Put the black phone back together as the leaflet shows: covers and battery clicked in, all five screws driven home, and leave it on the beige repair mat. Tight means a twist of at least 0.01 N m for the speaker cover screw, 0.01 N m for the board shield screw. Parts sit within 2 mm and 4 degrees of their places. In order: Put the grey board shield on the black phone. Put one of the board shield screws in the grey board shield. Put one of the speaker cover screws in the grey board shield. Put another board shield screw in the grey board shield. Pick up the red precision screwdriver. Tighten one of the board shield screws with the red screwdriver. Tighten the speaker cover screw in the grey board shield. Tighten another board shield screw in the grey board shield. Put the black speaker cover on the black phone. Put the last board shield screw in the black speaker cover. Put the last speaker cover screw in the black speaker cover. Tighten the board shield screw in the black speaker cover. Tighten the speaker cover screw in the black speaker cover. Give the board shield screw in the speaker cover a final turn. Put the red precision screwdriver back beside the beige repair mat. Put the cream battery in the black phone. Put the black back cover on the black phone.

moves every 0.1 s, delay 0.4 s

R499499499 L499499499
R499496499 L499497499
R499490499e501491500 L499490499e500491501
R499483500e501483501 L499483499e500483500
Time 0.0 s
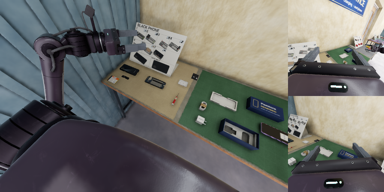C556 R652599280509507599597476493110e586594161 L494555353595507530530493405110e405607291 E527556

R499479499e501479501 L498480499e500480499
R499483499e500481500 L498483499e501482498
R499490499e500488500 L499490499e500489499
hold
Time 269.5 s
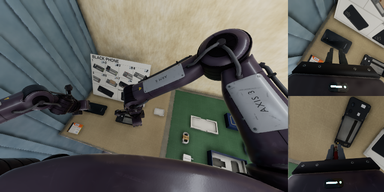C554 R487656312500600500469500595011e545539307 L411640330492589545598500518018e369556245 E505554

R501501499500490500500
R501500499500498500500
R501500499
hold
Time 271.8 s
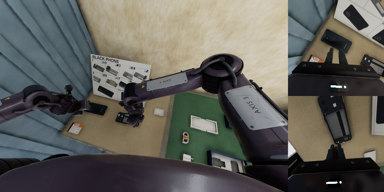C554 R487657312500600500554500584011e553554309 L411641330492589545598500518018e369556245 E505554

R501504499500554500500e497500500
R501504499500554500500e498502500
R501504499500554500500e496503500
R501504499500554500500e496503500
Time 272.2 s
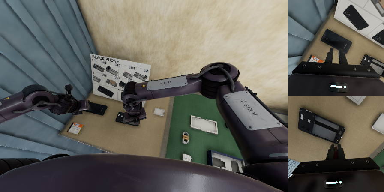C554 R486657312500600500599500517011e555561309 L411640330492589545598500518018e368556245 E505554

R501504499499554500500e496501500
R502504499499554500500e499506499
R502504499500554500500e497502500
R502504499500555500500e498504500
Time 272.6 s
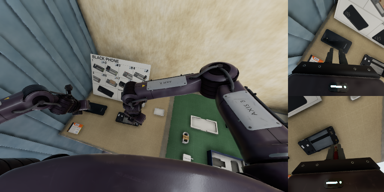C554 R486657312500600500579500439011e554560309 L411640330492589545598500518018e368556245 E505554

R502504499499555500500e498503500
R502504499499554500500e500504499
R502504499500554500500e499502500
R502504499500555500500e502508499
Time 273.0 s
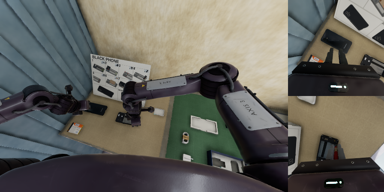C554 R486657313500600500509500400011e554560309 L411640330492589545598500518018e368555245 E505554

R502504499500550500500e505515498
R502504499499531500500e501509499
R502504499500511500500e501506499
Re501505499
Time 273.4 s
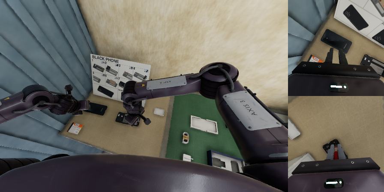C554 R486657313500600500433500426011e554560309 L411640330492589545598500518018e368555245 E505554

hold
R501503499
R501500499e499497500
R501497499500497501500e497487502
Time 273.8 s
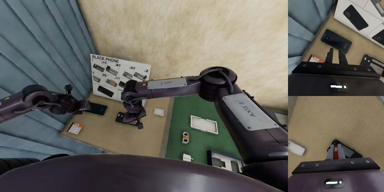C554 R486657313501600500410500456011e555564308 L411641330492589545598500518018e368556245 E505554

R501496499500478501500e496480502
R501497498500457500500e491481502
R500499498500448500500
R500499498500447500500
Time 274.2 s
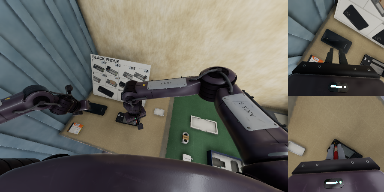C554 R486657313501600500410500456011e555564308 L411641330492589545598500518018e369556245 E505554

R500498499500447500500
R500500498500446500500
R501500498500447500500
R501499498500447501500
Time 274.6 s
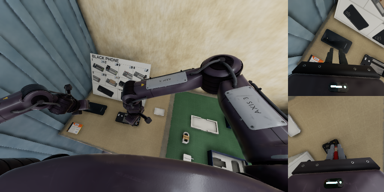C554 R486655313500600500455500411011e553555309 L411639330492589545598500518018e369556245 E505554

R500499497500446501500e490483498
R501499497500446500500
R502499498500447500500
R502500498500447500500
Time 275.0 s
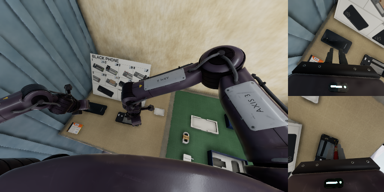C554 R486655312501600500535499406011e550549308 L411640330492589545598500518018e369556245 E505554

R502499499500447501500e495494498
R502499498500447501500e501501500
R502500498500447501500e500500500
R503500499500447500500e499500500
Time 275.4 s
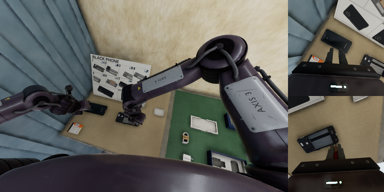C554 R486657312501600499588499453011e546542307 L411641330492589544598500518018e369556245 E505554

R502499499500446500500e500501500
R502499500500446500500e500500500
R502499500500447501500e500499500
R502499500500447501500e500501500
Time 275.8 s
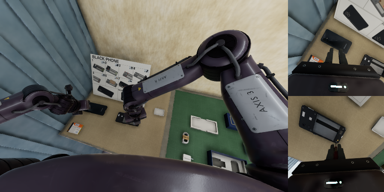C554 R487656311500600500590500543011e545540307 L411640330492589545598500518018e369556245 E505554

R502500500500447500500e499501500
R501499500500446500500e499501500
R501499500500446500500e499500500
R501499500500447500500e498500500
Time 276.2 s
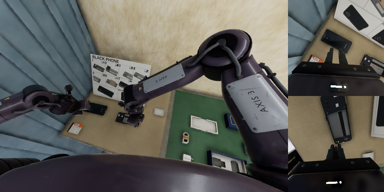C554 R487656312500600500530500595011e545539307 L411641330492589545598500518018e369556245 E505554

R500499501500447501500e499500500
R500500500500450501500
R501500500500469500500
R501500499
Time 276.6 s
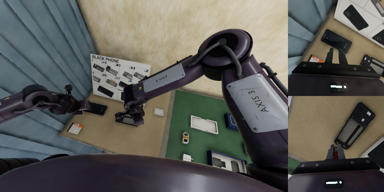C554 R488656312500600500450501587011e545539307 L411640330492589545598500518018e369556245 E505554

R501500499500499500500
R501500499
R501500499
hold
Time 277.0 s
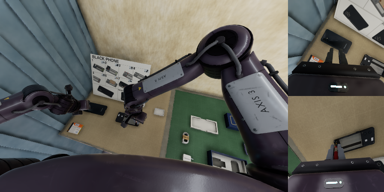C554 R487656313500600499411500545011e544537306 L411640330492589545598500518018e369556245 E505554

hold
R501502499
R501505498500503500500
R501504498500522500500
R501503498500543500500
R502503497500552500500
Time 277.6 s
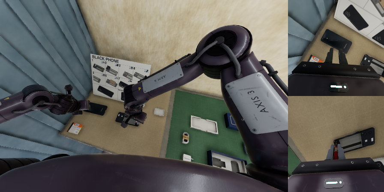C554 R487657313500600499411500545011e543537306 L411640330492589545598500518018e369556245 E505554

R502503497500554501500
R501503497500555500500
R501503497500554500500
R501503497500554500500
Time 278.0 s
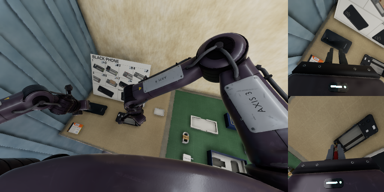C554 R487657313501600500438501578011e545541307 L411640330492589545598500518018e369556245 E505554

R501503497500555500500
R500503497500555500500
R500503498500554500500
R500503498500554500500
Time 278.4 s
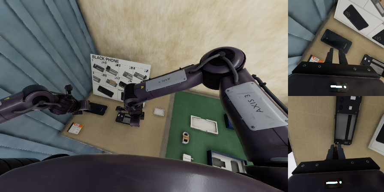C554 R487657312500600500515500599011e551549309 L411641330492589545598500518018e369556245 E505554

R500503498500555500500
R500503499500555500500e500507499
R500503499500554500500e497500500
R500503499500554500500e498500500
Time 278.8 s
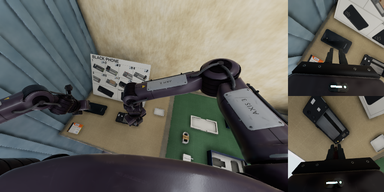C554 R487657312500600500577500564011e554558309 L411640330492589545598500518018e368556245 E505554

R500502500500554500500e498502500
R501503500500554500500e496501500
R501503500500555500500e497500500
R501503500500555500500e497502500
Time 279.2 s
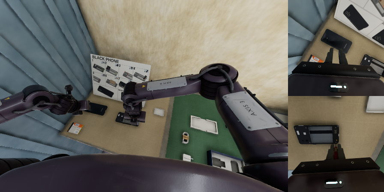C554 R486657312500600500597500476011e554561309 L411641330492589545598500518018e368556245 E505554

R501503500500555499500e497502500
R502503501500554499500e499505499
R502503501500554500500e498500500
R503503501501555500500
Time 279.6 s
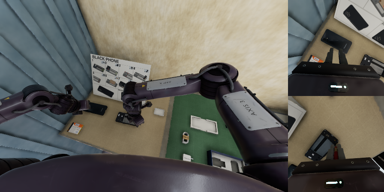C554 R486658312500600499557499418011e554561309 L411640330492589545598500518018e369556245 E505554

R503503500501555499500e499502500
R503503500500554499500
R504503499500550500500e501509499
R503503499500532500500e501507499
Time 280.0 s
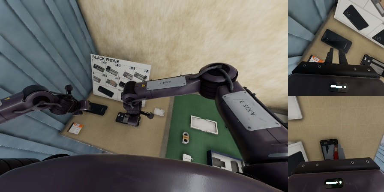C554 R486657313500600499468499405011e554561309 L411641330492589545598500518018e369555245 E505554

R503503499
hold
hold
R503499499
